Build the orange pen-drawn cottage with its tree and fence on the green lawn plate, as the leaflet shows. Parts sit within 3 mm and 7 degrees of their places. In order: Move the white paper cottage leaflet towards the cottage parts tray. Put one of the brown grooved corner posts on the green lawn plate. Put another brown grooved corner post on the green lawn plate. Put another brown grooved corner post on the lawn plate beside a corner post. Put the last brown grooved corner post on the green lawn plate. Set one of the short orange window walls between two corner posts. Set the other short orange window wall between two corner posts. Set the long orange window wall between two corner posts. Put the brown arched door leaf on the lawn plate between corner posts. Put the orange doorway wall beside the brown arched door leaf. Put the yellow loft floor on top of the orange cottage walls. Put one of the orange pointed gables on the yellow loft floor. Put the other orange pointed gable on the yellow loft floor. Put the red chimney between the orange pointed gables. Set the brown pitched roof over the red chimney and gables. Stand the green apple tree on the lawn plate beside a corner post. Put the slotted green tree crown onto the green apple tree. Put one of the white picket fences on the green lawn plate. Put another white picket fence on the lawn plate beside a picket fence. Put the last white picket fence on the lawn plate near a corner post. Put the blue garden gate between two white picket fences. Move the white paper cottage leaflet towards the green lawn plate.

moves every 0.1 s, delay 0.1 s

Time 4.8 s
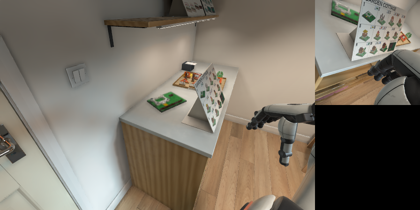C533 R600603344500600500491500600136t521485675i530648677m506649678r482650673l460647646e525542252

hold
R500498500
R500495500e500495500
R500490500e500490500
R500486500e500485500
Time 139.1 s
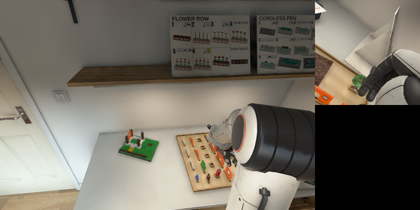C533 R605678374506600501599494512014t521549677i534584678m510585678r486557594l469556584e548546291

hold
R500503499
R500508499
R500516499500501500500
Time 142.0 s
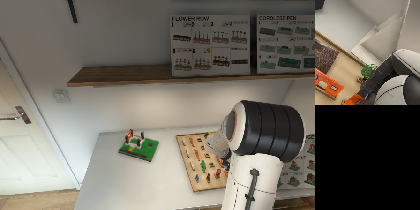C533 R605692374506600501599494512000t521557676i533575678m509576677r486558584l470558575e550550301

R497476501499492500500
R494475503497488500500
R490476504496485500500r500502499l500500499
R487479506496482501500
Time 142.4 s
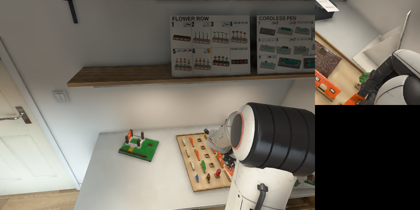C533 R602680375507600498595494530000t521557676i533575678m509576677r486559580l469559573e547545291

R485483507496482501500
R483487508496483502500r499502499
R482489508496483502500
R483491509496482502500
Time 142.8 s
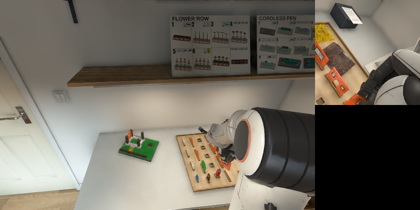C533 R595674378506600493584498554000t521557676i533575678m509576677r485561579l469559572e545543284

R483493509496482503500
R483495508496483503500
R482496508497482504500
R482497508497482504500
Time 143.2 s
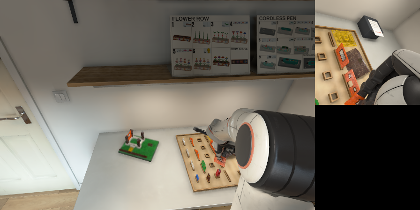C533 R588672381506599489569504572000t521557676i533575678m509576677r485561579l469559572e545543283

R483497508497482504500
R484498508497483504500
R484499508498483505500
R484500508498482506500
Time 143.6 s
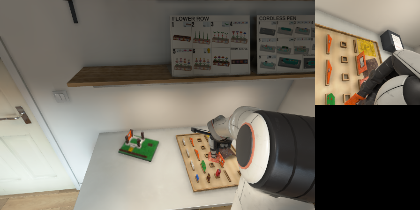C533 R581671385505599485546511588000t521557676i533575678m509576677r485561579l469559572e545543282

R484499508499482505500
R484500507499483505500
R483500507499483506500
R484499507500483506500
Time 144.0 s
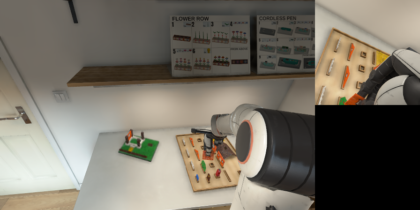C533 R573671389503598483517517597000t521557676i533575678m509576677r485561579l469559572e546544285

R484499507501482506500
R483499506501482506500
R483500507502482506500
R484500507502483506500
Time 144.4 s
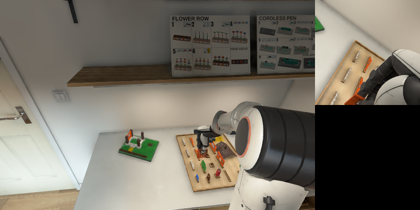C533 R566671392501599484491516598000t521557676i533575678m509576677r485561579l469559572e547544288

R484500506502483506500
R484499506503483506500
R484500506503483505500
R483499506504483505500
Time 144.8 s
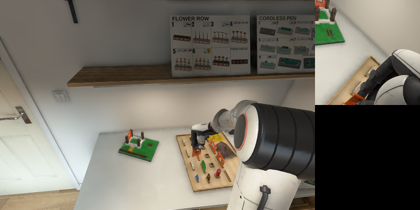C533 R559671395499599487464512593000t521557676i533575678m509576677r485561579l469559572e549546292

R482500506504483505500
R483499506504483504500
R482500506504483504500
R482500507504483504500
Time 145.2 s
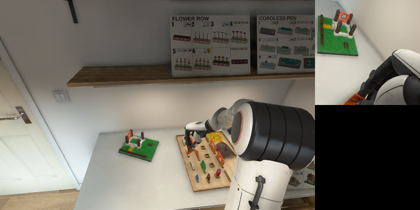C533 R550671399497600494438503579000t521557676i533575678m509576677r485561579l469559572e551549298

R481500507504482503500
R481499507504482503500
R480499507504483503500
R478500508504483502500
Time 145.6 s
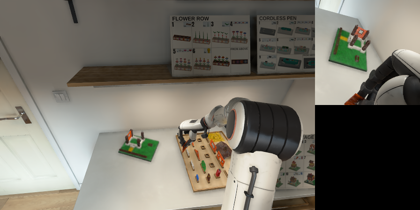C533 R542671403495600499419496559000t521557676i533575678m509576677r485561579l469559572e551552305

R477500509504483501500
R476499509504483501500
R471498511503485501500
R463498515502489501500
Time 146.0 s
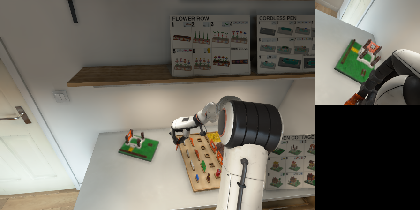C533 R530670408494600503407493536000t521557676i533574678m509576677r485561579l469559572e549556312

R458499518501494501500
R454498520
R453498521
R451498521
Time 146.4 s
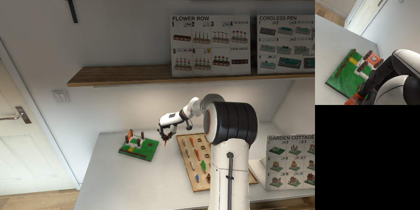C533 R513670416493600503405493530000t521557676i533574678m509576677r485561579l469559572e545559317

R452498521501500501500
R452497521
R453498521
R456498520
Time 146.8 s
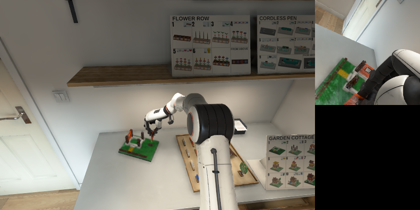C533 R490670426494600502405493530000t521557676i533574678m509576677r485561579l469559572e535567325

R460498518
R468498514
R477498510
R486498507
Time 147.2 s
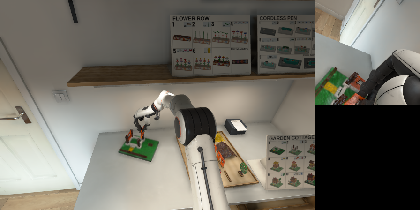C533 R475670433493600502405493530000t521557676i533574678m509576677r485561579l469559572e528573330

R494498503
hold
hold
R501499499
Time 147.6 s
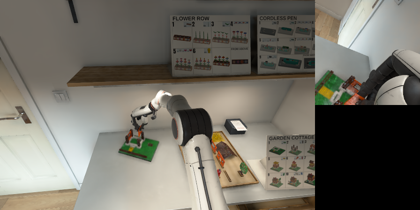C533 R473669434493600503405492530000t521557676i533574678m509576677r485561579l469559572e528574330

hold
hold
hold
R502498499
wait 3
